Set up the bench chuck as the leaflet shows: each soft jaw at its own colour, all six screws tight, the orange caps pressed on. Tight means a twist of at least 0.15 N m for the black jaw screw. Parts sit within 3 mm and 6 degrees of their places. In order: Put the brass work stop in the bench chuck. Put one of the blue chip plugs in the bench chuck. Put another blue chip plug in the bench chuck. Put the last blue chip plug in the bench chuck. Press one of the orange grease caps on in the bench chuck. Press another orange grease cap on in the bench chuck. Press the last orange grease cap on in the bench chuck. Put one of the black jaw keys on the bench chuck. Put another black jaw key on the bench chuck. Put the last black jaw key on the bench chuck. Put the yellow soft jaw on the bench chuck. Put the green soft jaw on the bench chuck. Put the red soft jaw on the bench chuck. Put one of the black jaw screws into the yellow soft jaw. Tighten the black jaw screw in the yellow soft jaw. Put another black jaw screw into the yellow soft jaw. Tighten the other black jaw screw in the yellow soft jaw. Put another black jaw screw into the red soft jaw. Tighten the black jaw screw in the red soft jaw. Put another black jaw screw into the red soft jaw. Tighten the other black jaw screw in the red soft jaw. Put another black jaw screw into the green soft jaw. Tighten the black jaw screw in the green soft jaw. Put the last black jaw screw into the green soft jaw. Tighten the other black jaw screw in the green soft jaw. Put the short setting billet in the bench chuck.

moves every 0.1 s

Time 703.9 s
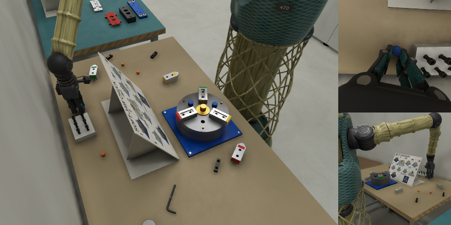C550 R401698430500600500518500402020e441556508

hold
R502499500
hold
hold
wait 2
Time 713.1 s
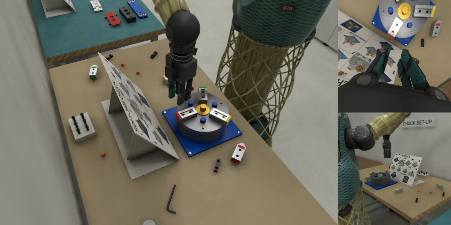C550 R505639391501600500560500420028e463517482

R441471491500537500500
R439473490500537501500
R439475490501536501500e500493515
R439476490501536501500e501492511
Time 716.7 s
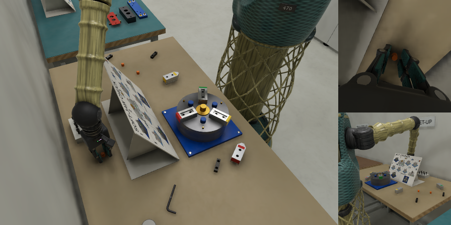C550 R436702374500600500423500436028e458559457

hold
hold
R500499501
hold
R500499501
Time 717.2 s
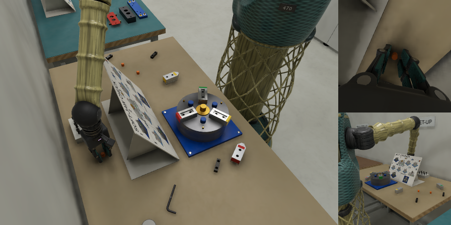C550 R436702374500600500423500436028e458559457

hold
R500499500
hold
R501499500
hold
R502499500
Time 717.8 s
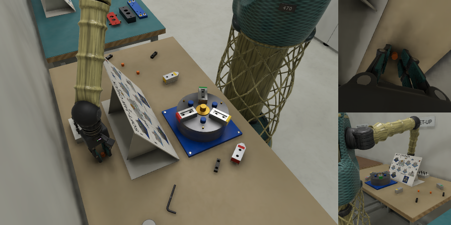C550 R436702375500600500423500436028e458559457

R502499499
hold
hold
hold
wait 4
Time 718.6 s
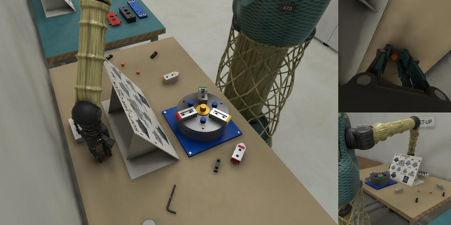C550 R436702374500600500423500436028e458559457

R501499500500500500471
hold
hold
hold
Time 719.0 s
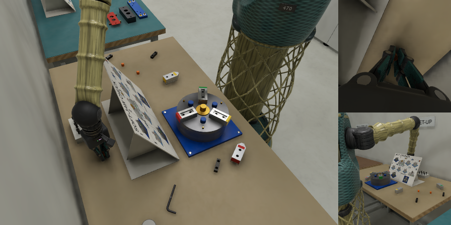C550 R436702374500600500423500436009e458559457

hold
hold
R501491500
R501481500500501500500e501486503
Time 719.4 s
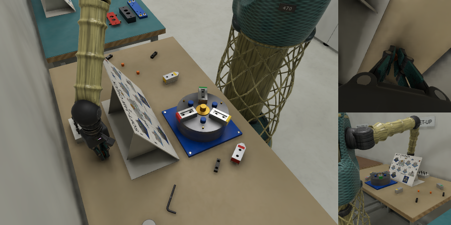C550 R436699374500600500423500436009e458558458

R501465500500503500500e501475509
R502451501500505500500e500468514
R502440502501509500500e502461517
R502434502501511500500e505458517
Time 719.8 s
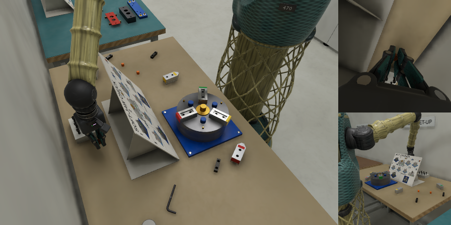C550 R437677375500600499417499444009e459544464

R502432503501513500500e506457521
R503432505501514499500e507459522
R505432507501514499500e509459523
R506433509501514500500e510460524
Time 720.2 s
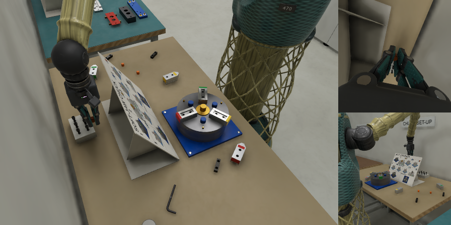C550 R438648377500600499407500462009e462525474

R509435513501513500500e511460526
R513439518501513500500e512461529
R516453525501514500500e512465530
R521470532501514500500e512469529
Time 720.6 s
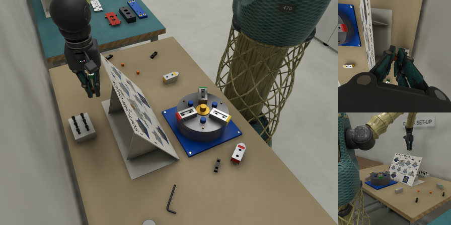C550 R444625386499600499402499482009e467509487

R530491539501514499500e512472528
R540506543501514499500
R549512542501514500500
R555512538501514500500e524472507
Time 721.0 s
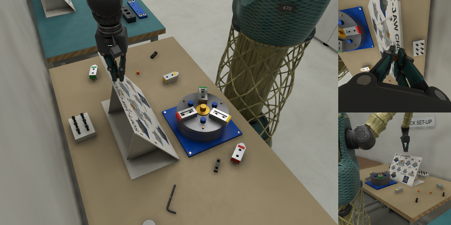C550 R462627404499600499400499503009e473496498

R559513533501513499500e528472498
R561514528501513499500
R561514525501514499500
R561517523501514499500
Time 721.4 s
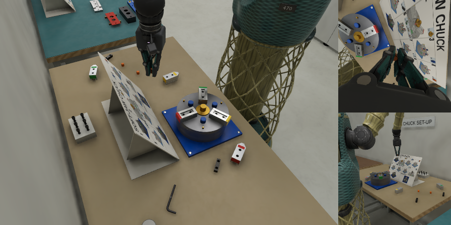C550 R489633416499600500403499524009e487484494

R559525521500513499500e541482462
R555534519500514499500
R546545515500514500500
R535554511500513499500
